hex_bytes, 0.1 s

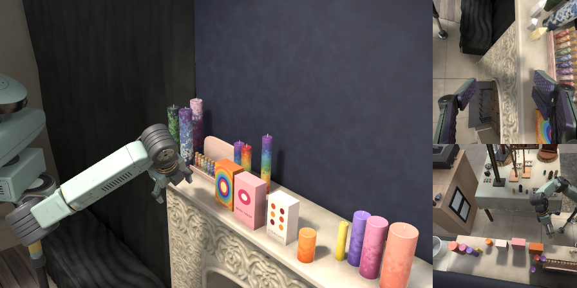R -124 631 1095, 4 81 58, 71 -43 55, 84. Camera 1734, 0 42 91, 100 0 0

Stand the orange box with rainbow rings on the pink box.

7D381B7F07718518A84CF
